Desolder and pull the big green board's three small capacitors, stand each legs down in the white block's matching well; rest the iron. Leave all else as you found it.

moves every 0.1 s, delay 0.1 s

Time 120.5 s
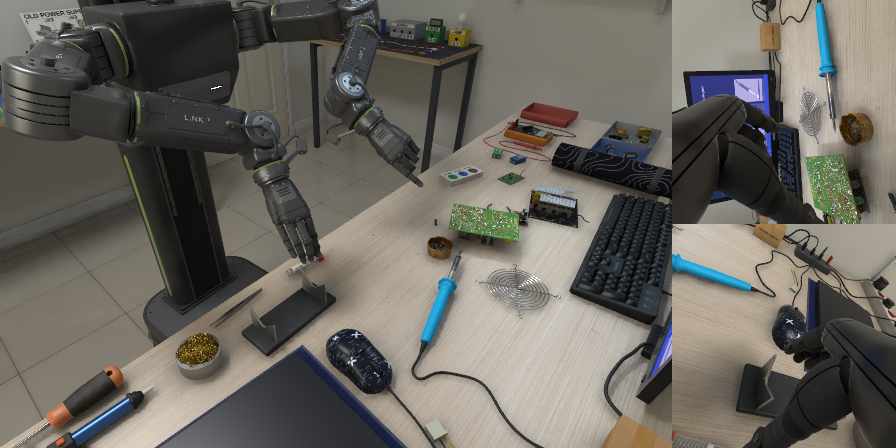C535 R483612396512599506548499412081t513490603i518589604m503590605r489590602l476588586e401543382 L535598435564574520470500595060t513511603i513411604m505463562r492467556l482467550e511536516

B525461543
B529455549
B533450555
B537446560
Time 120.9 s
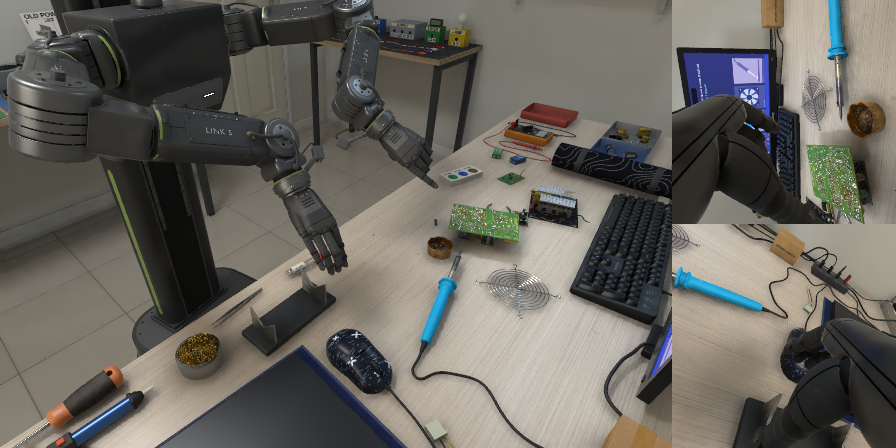C535 R495612388511599508558500419081t513490603i518589604m503590605r489590602l476588586e415544366 L541598433561574528458500591060t513511603i513411604m505463562r492467556l482467550e507536512

B538444562
B539443564
B539443564
B538444562
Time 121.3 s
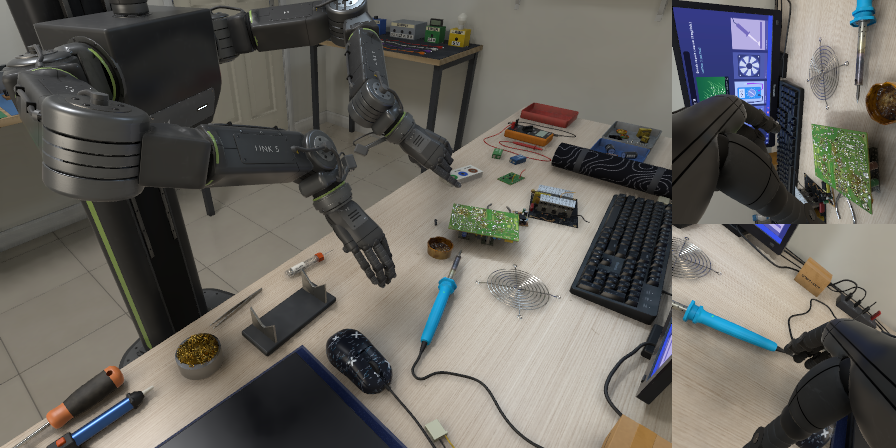C535 R516612380510599510574500432081t513490603i518589604m503590605r489590602l476588586e446544339 L552598433554574540440500580060t513511603i513411604m505463562r492467556l482467550e502536503

B536446559
B533450555
B530455550
B526461543
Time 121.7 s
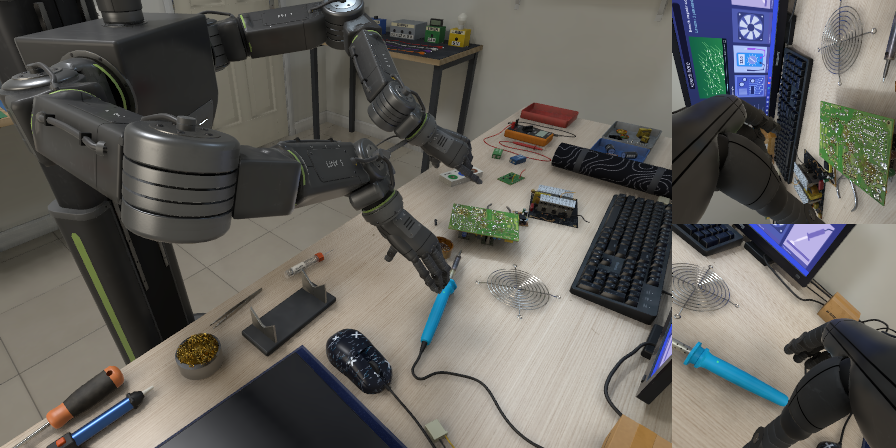C535 R534612376508599512584500446081t513490603i518589604m503590605r489590602l476588586e471543324 L561598435546574549427500569060t513511603i513411604m505463562r492467556l482467550e500536495

B521468535
B515476526
B510484517
B505493508
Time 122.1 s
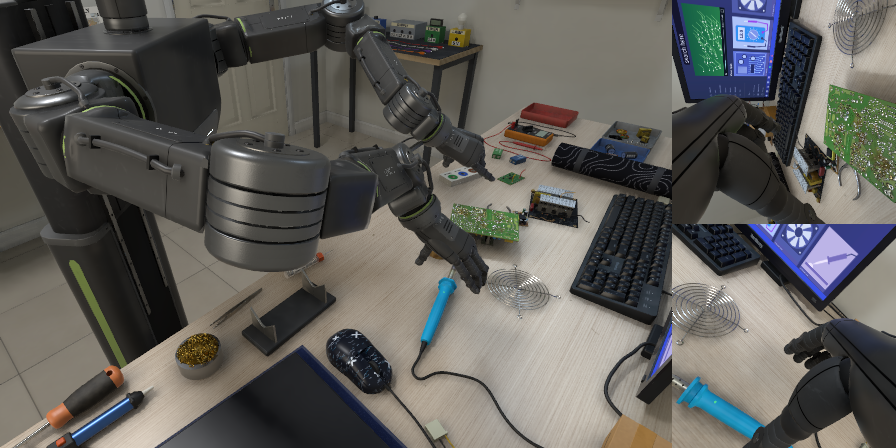C535 R545612375507599512589500454081t513490603i518589604m503590605r489590602l476588586e484543319 L566598436541574553422500562060t513511603i513411604m505463562r492467556l482467550e500536492

hold
hold
hold
hold
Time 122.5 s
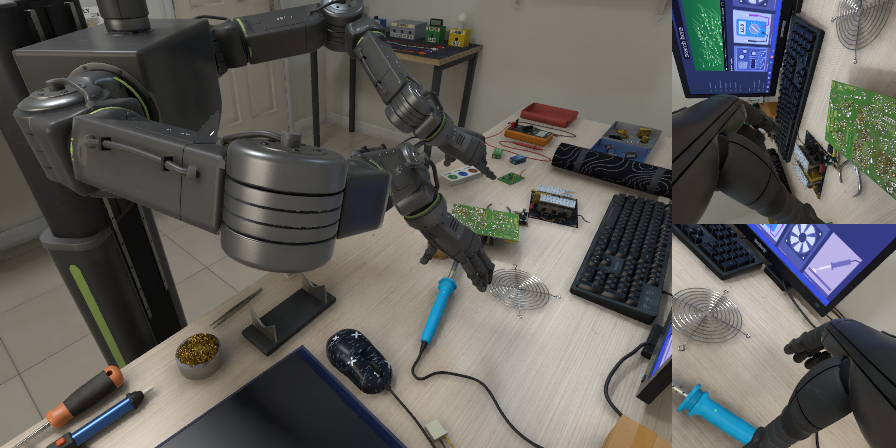C535 R546612376507599512589500455081t513490603i518589604m503590605r489590602l476588586e486543318 L567598437541574553421500561060t513511603i513411604m505463562r492467556l482467550e500536492

hold
hold
hold
R498503501t500501501i500499501m500498500r500498500l500499501 L497500503t500498500i500501500
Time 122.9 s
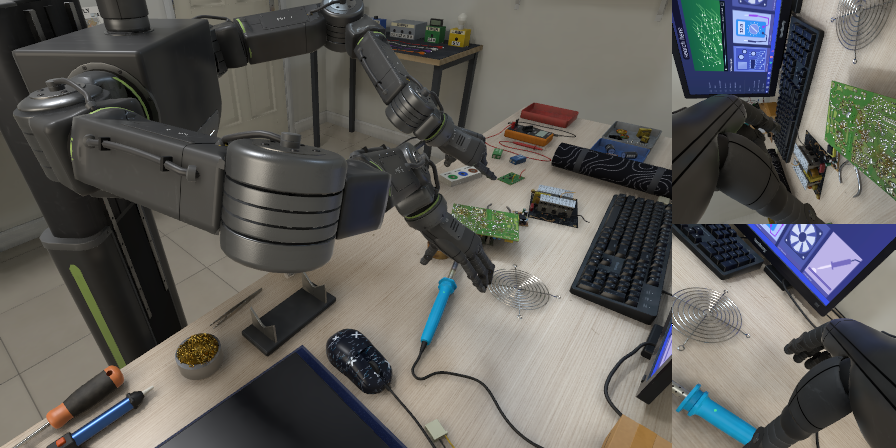C535 R546612376506599512589500455081t513490603i518589604m503590605r489590602l476588586e486543319 L567598437541574553421500561060t513511603i513411604m505463562r492467556l482467550e500536491

R498507501t500507501i500493501m500493500r500493500l500495503 L495501505t500493501i500506501
R497514502t500511501i500488501m500488500r500488500l500491504 L494502506t500488501i500512501
R497520503t500514501i500490500m500488500r500488500l500491504 L494502507t500485501i500515501
R496524504t500513500m500488500r500488500l501492503 L495501505t500487500i500514500
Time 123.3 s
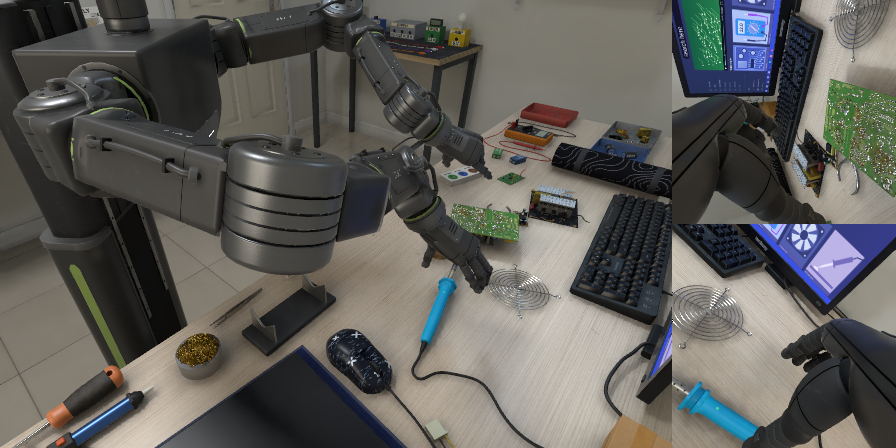C535 R546615376506599512589500455069t513498604i518579607m503581605r490581602l476581589e486546319 L566599438541574553421500561047t513502604i513420605m505463562r492467556l482467550e499536493

R496525504t500512500i500493499m500488500r500488500l500491502 Lt500488500i500513500
R496525504t500511500i500489500m500488500r500489500l500491501 Lt500487500i500512500
R496525504t500505500i500489500m500495500r500495500e504514508 Lt500487500i500512500
R496524504t500504500i500495500m500496500r500496500l500495500e504512508 Li500512500
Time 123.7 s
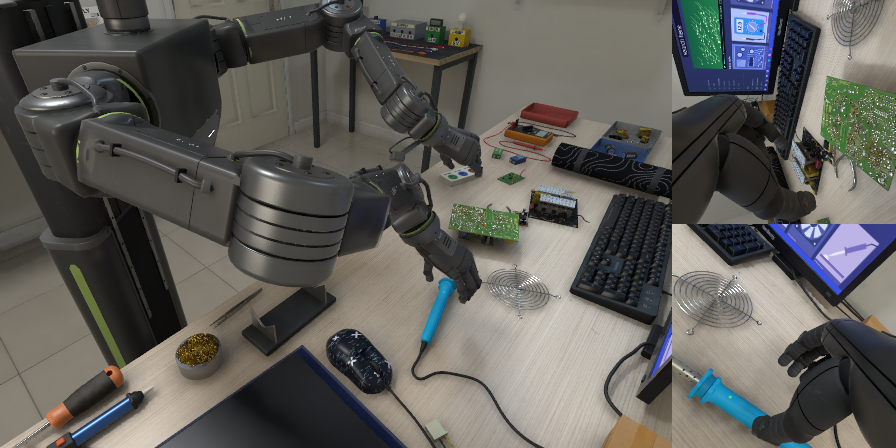C535 R545623377506599512589500455042t513512605i518568606m503566605r490567602l477570592e487551321 L565599439541574553421500561023t513486605i513437605m505463562r492467556l482467550e499536494

R496523504t500500499m500499500 Lt500491500i500505500
R497520503t500505499i500498499m500497499 Lt500497500i500505500
R498517501t500499500i500499500m500499500 Lt500497500i500503500
R498515500t500505500i500496500m500498500 Lt500499500i500502500
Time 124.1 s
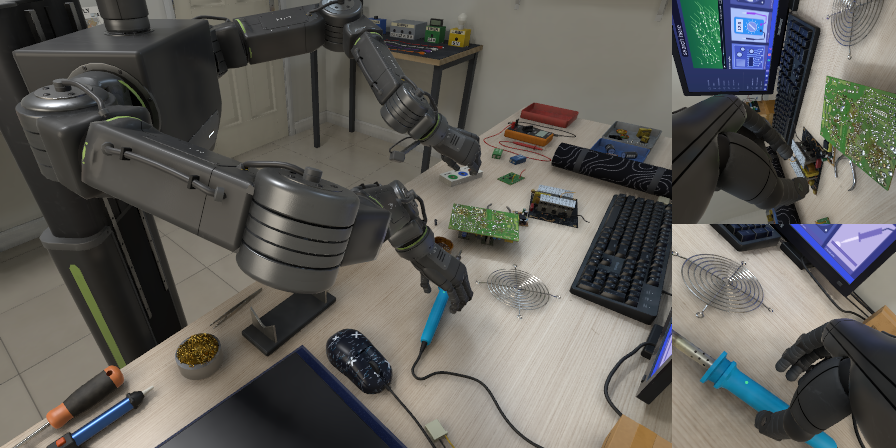C535 R544630379506599512589500455036t513515604i518564605m503564605r490564602l477566592e488554323 L565599439541574553421500561010t513477605i513445605m505463562r492467556l482467550e499536494

R499513500t500499500i500501500m500501500 Lt500494498i500506498m500500499r500499499l501500499
R499511500i501500500m500500501 Lt500499500i500501500m501500500r500499500l501500500
R499508500t500498500i500501500m500501500 Lt500495499i500505499r500500499
R499505500 Lt500492498i501508498m500500498r500500498l500500498
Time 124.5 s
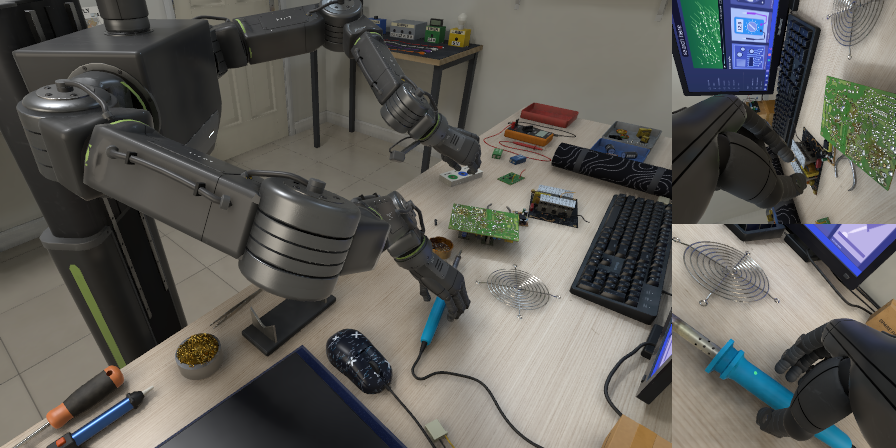C535 R544635379506599512589500455036t513515604i518564605m503564606r490564602l477566592e488557324 L565599439541574553421500561005t513474604i513449605m505463562r492466555l482467550e499536494

Lt500501500i500499500m500500501r500501500l500500501
Lt499503501r500500501l500500501
Rt500502500i500497500m500497500r500497500l500497500 Ll500500501
Rt500505500i500495500m500495500r500495500l500495500 Lt500502501i499497501
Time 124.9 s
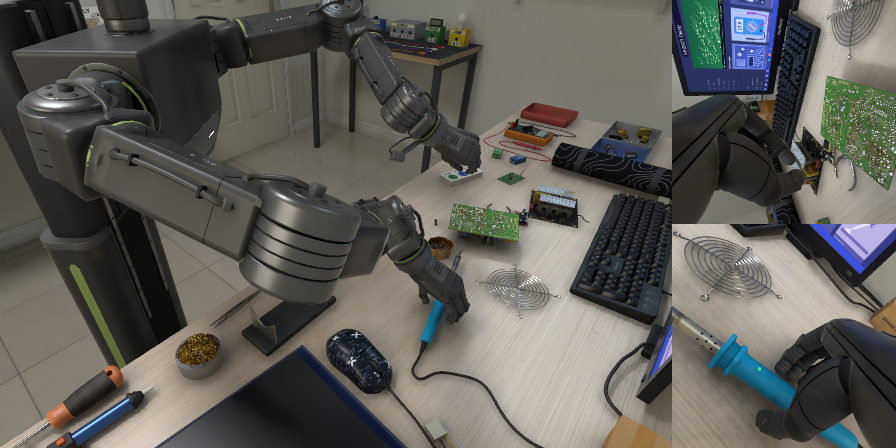C535 R544636379507599512589500455036t513515604i518563605m503564605r490564602l477566592e488557324 L565599439541574553421500561004t513473604i513449605m506463562r492467555l482467550e499536494

Rr500495500l500495500
Ri500495500m500495500r500495500l500495500
Rt500503500i500495500m500495500r500495500l500495500
Rt500503500i500495500m500495500r500495500l500495500
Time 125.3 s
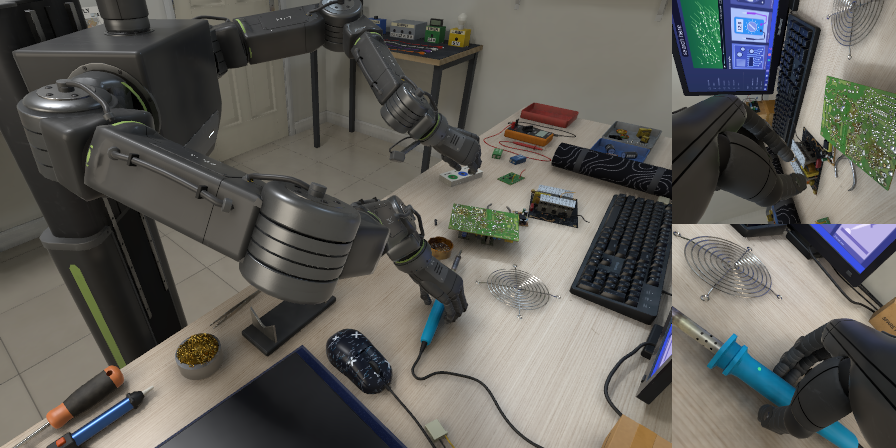C535 R544636379507599512589500455026t513519604i518558605m503558605r490558602l477560592e488557324 L565599439541574553421500561006t513474605i513447605m506463563r492466556l482467550e499536494

Rt500503500i500495500m500495500r500495500l500495500
Rt500503500i500495500m500495500r500495500l500495500
Rt500503500i500495500m500495500r500495500l500495500
Rt500499500i500498500m500495500r500494500l500495500
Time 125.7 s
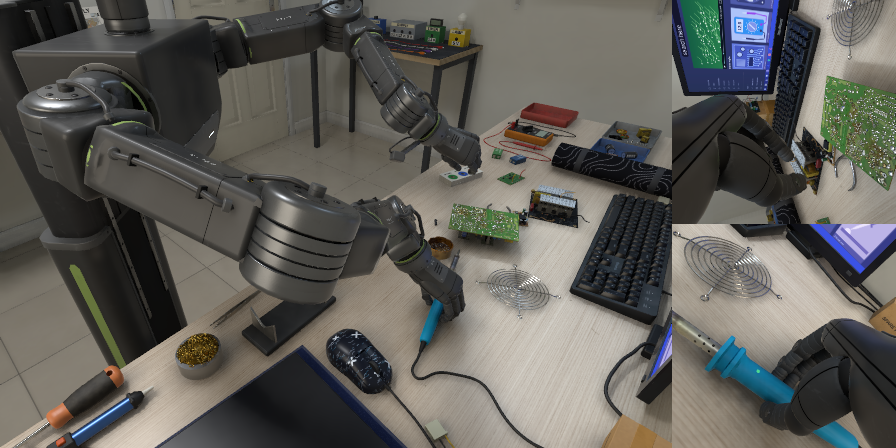C535 R544636378507599512589500455019t513522604i518553605m503553605r490553602l476555592e488557324 L565599439541574553421500561006t513474605i513447605m506463563r492466556l482467550e499536494

Rt500504499i500498499m500500499r500499499l501495500
Rt500510498i500497499m500500499r500498499
Rt501516496i500494498m500499499
Rr500499500
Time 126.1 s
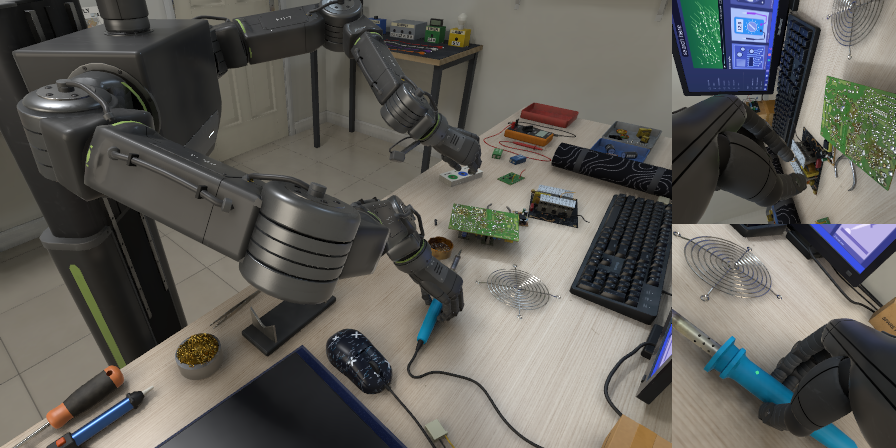C535 R544636378506599512589500455017t513521604i518551605m503552605r489551602l477549592e488557324 L565599439541574553421500561006t513474605i513447605m506463563r492466556l482467550e499536494

Ri499491497m500496498r500498499l500499500
hold
hold
Rm500496499
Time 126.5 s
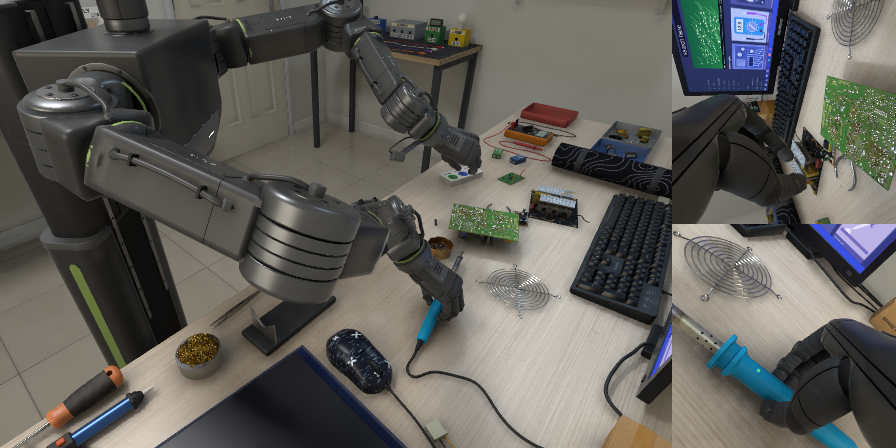C535 R544636378507599512589500455016t513523604i517551605m503551605r489551602l477548592e488557324 L565599439541574553421500561006t513474605i513447605m506463563r492466556l482467550e499536494

Rt500514496
hold
hold
R499495500
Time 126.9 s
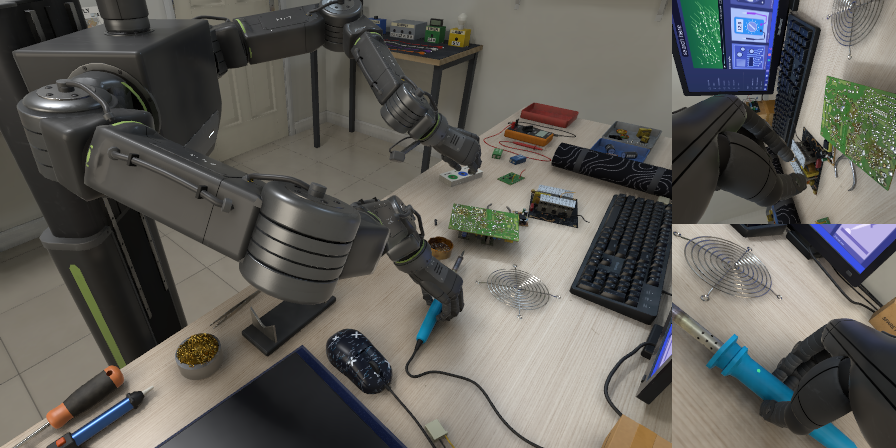C535 R544636379507599512589500455016t513523604i517551605m503551605r489551602l477547592e488557324 L565599439541574553421500561006t513474605i513447605m506463563r492466556l482467550e499536494

R499491500
R499484500
R499479500e500487497
R502477500500499499500e500485497
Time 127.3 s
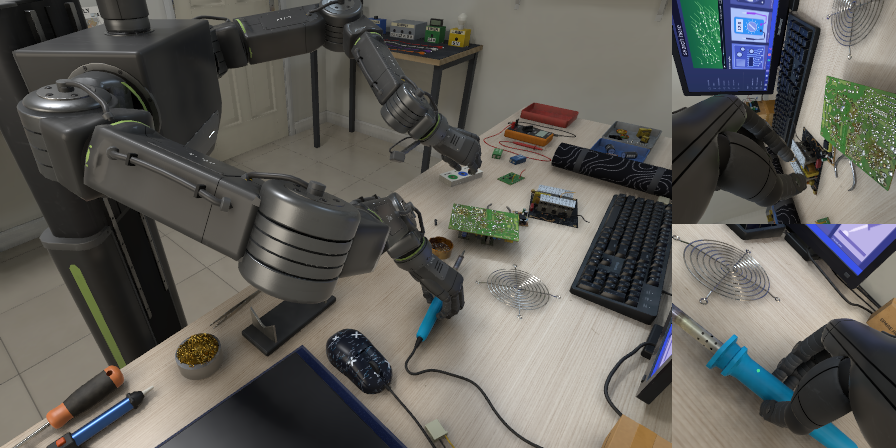C535 R544633378507599512589500455016t513523604i517551605m503551605r489550602l477547592e488555323 L565599439541574553421500561006t513474605i513447605m506463563r492466556l482467550e499536494

R505478499499496498500
R513482498497491496500
R519487496496486495500
R526490496495482493500
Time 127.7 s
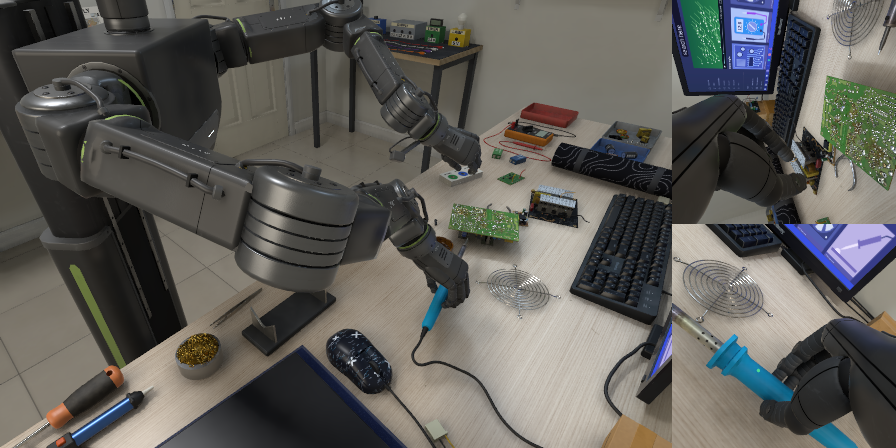C535 R546627378508599512591498458016t513523604i517551605m503551605r489550602l477547592e488552322 L565599439541574553421500561006t513474605i513447605m506463563r492466556l482467550e499536494

R529492497494480492500
R532492499494479491500e502496503
R533491501494479490500e503495505
R534490503494478490500t499514496r501499500e505496508
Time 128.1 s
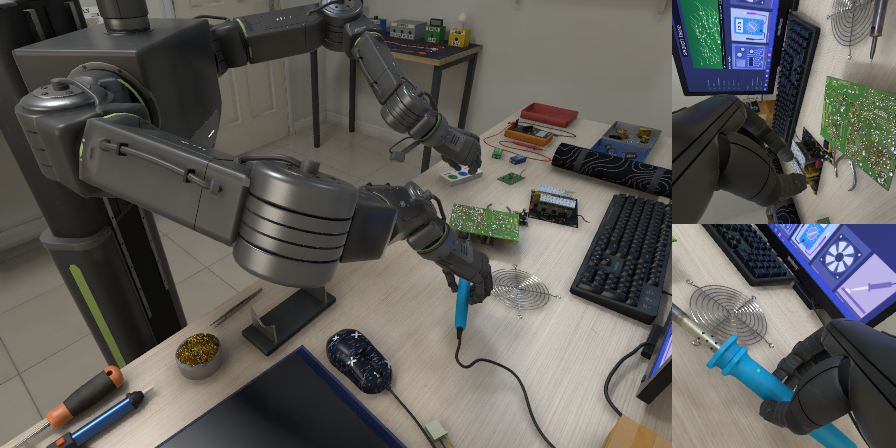C535 R555624377513599508597489478016t513523604i517551605m503551605r489550602l477547592e488550322 L565599439541574553421500561006t513474605i513447605m506463563r492466556l482467550e499536494

R533489504494478490500e506497510
R533488506494478490500
R533487508494478490500
R533488510494478490500
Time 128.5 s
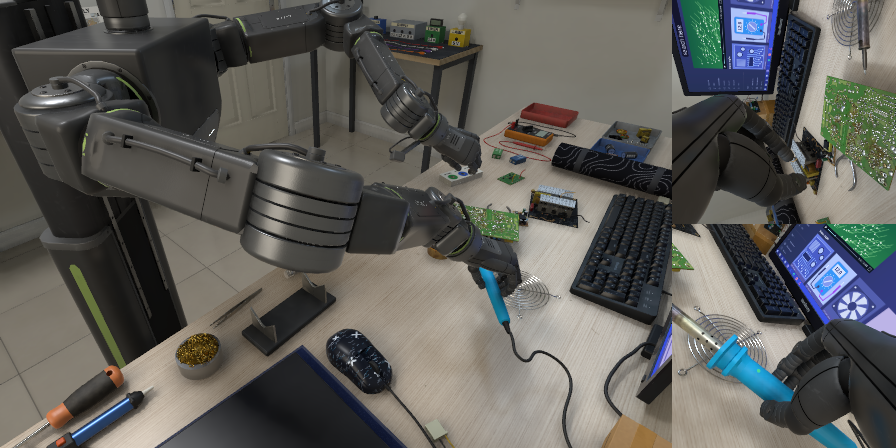C535 R566621378522597506598478503016t513523604i517551605m503551605r490551602l477547592e489549324 L565599439541574553421500561006t513474605i513447605m506463563r492466556l482467550e499536494

R533487513493478490500
R532486515494478490500
R531485517494478490500
R530484519494478490500
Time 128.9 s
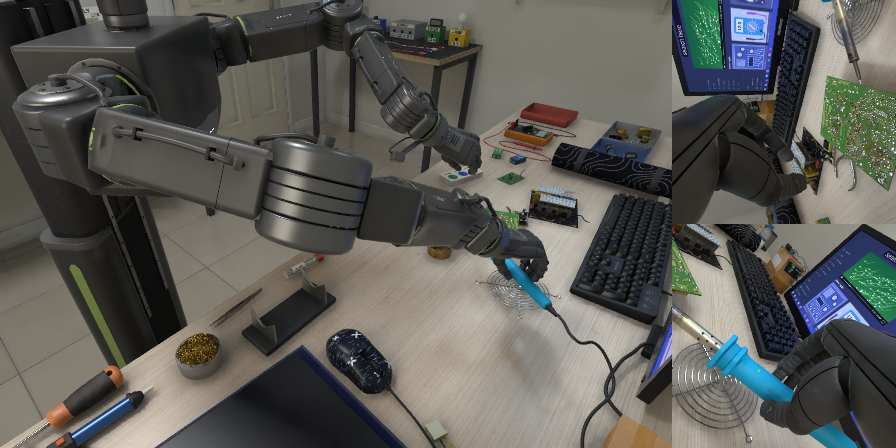C535 R579617383531595505590469530016t513523604i517551605m503551605r490551602l477547592e493548331 L565599439541574553421500561006t513474605i513447605m506463563r492466556l482467550e499536494

R529484520494478490500
R528483522494478490500
R525484523494479490500
R517487521495483492500
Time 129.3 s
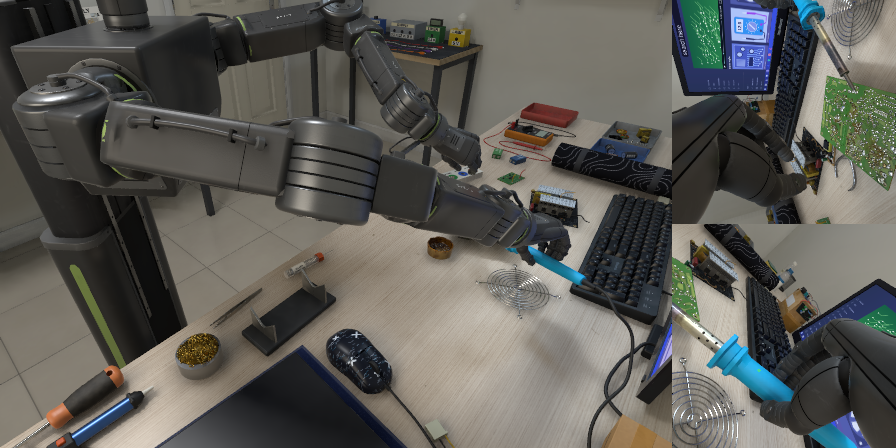C535 R587613388538592507578463550016t513523604i517551605m503551605r490551602l477547592e495547339 L565599439541574553421500561006t513474605i513447605m506463563r492466556l482467550e499536494

R507492517496487494500
R499497511
R495500507
R495500503
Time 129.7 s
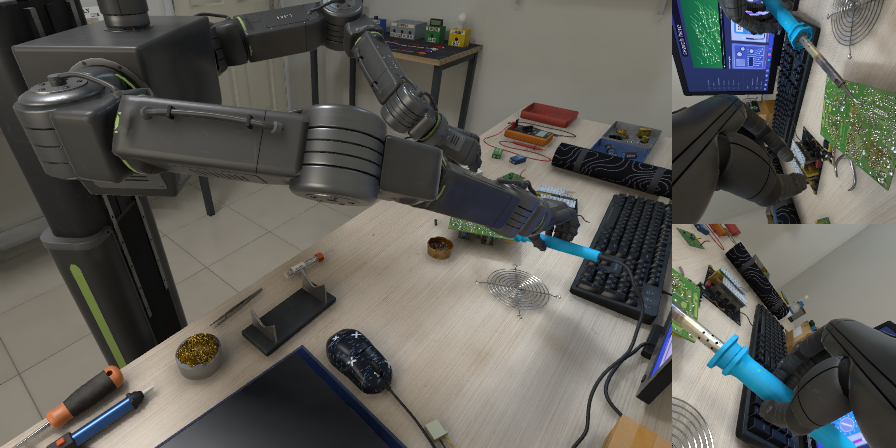C535 R592611394544589510566461564016t513523604i517551605m503551605r490551602l477547592e497548346 L565599440541574553421500561006t513474605i513447605m506463563r492466556l482467550e499536494

hold
hold
hold
hold
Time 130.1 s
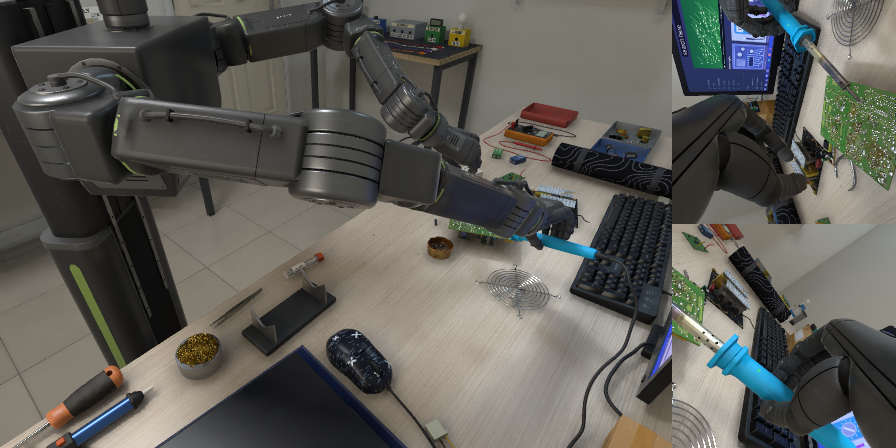C535 R591611395544589510565461565016t513523604i517551605m503551605r490551602l477547592e497548345 L565599439541574553421500561006t513474605i513447605m506463563r492466556l482467550e499536494

R498499500
hold
R497500500
hold
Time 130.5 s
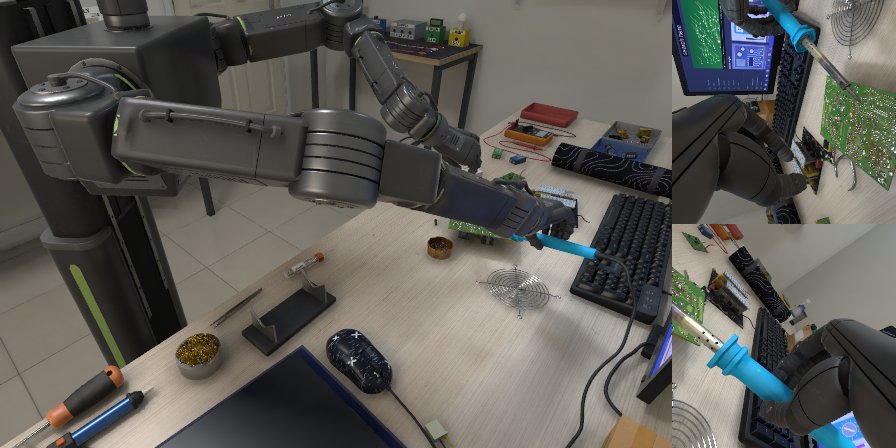C535 R591611395544589510565461565016t513523604i517551605m503551605r490551602l477547592e497548345 L565599439541574553421500561006t513474605i513447605m506463563r492466556l482467550e499536494

hold
hold
R498500500 L497506495502501498500
R497501501 L496514488506501496500
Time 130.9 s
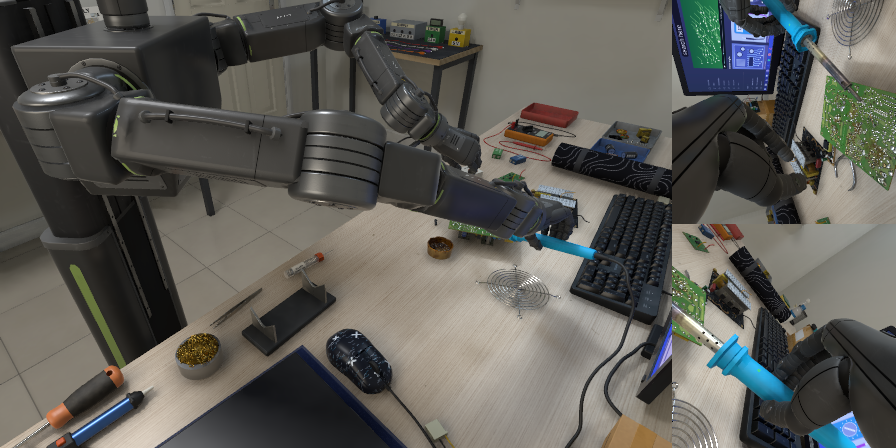C535 R591611395544589510565461565016t513523604i517551605m503551605r490551602l477547592e497548345 L565599439541574553421500561006t513474605i513447605m506463563r492466556l482467550e499536494

R497503501499500499500 L493526479511502493500
R496504501 L491536472515503490500
R496506501499500499500 L490542467517503488500
R496506501499500499500 L489544466518503487500e510535443
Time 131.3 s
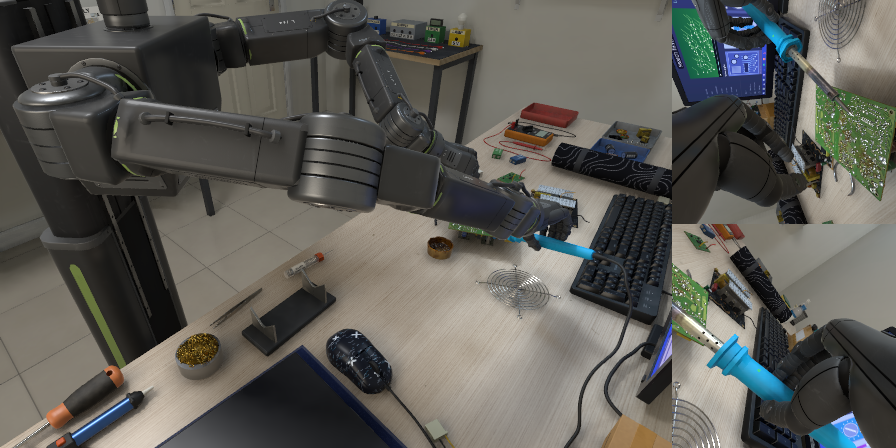C535 R590612395544589509565461565016t513523604i517551605m503551605r490551602l477547592e497549345 L564605435546567559422498562006t513474605i513447605m506463563r492466556l482467550e502540487

R496505502 L489545465518504487500e506538438
R497503501 L488544465518504488500e501534435
L489538470516504489500e497525436
L492529476512503491500e494514444
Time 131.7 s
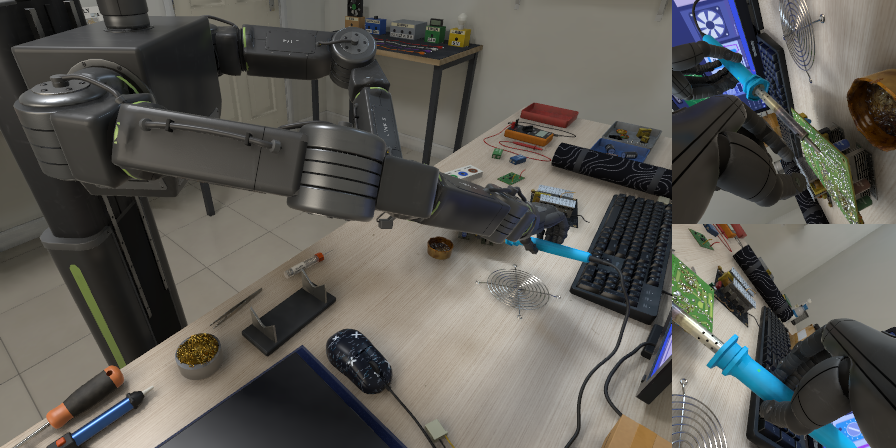C535 R590614396545589508565461565016t513523604i517551605m503551605r490551602l477547592e497551344 L561619424555547569423496564006t513474605i513447605m506463563r492466556l482467550e505551468

L495517485507502494500e495507461
hold
hold
R498499501
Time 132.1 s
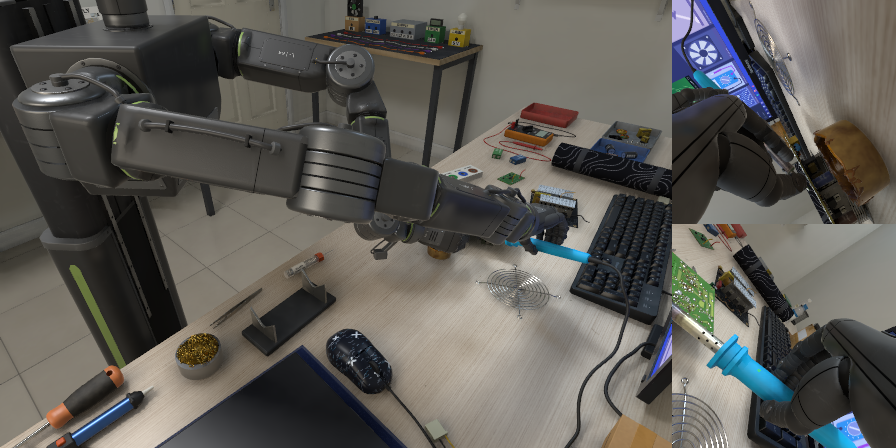C535 R590614396545589508565461565016t513523604i517551605m503551605r490551602l477547592e497551344 L560627418560535572425495566006t513474605i513447605m506463563r492466556l482467550e503555453

hold
hold
L500501502
L502503504501500500500e499508506
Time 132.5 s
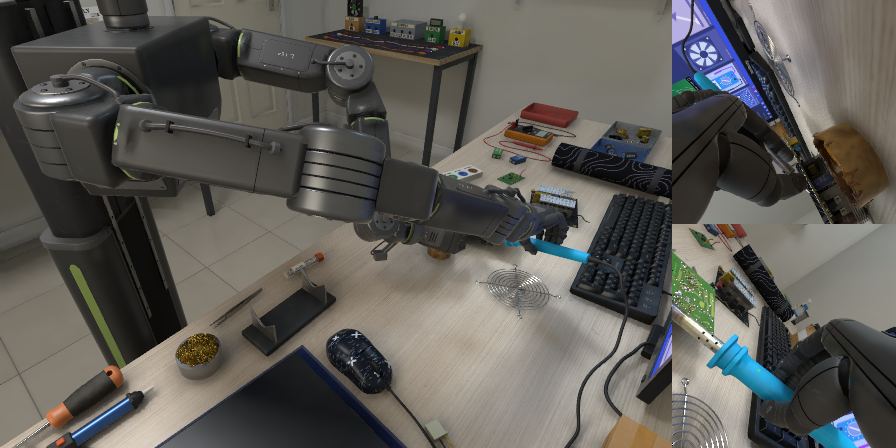C535 R590614396545589508565461565016t513523604i517551605m503551605r490551602l477547592e496551344 L560627418561535572425495566006t513474605i513447605m506463563r492466556l482467550e503555453

L505506508e499513511
L507508511e499518514
L508510513e499521515
L509510514500499500500e498521515
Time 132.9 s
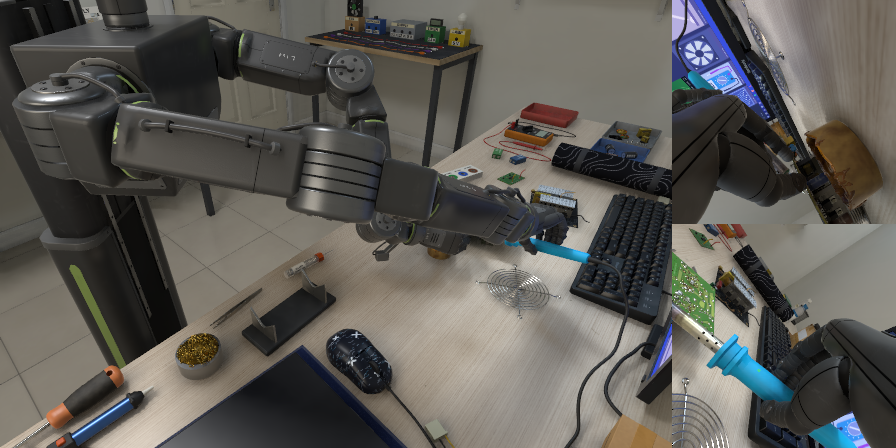C535 R590614396545589508565461565016t513523604i517551605m503551605r490551602l477547592e496551344 L561629420560534572425494566006t513474605i513447605m506463563r492466556l482467550e503558456

L509509513e497519515
L508507512e497516513
L507505511e497512512
L506504510e498510509
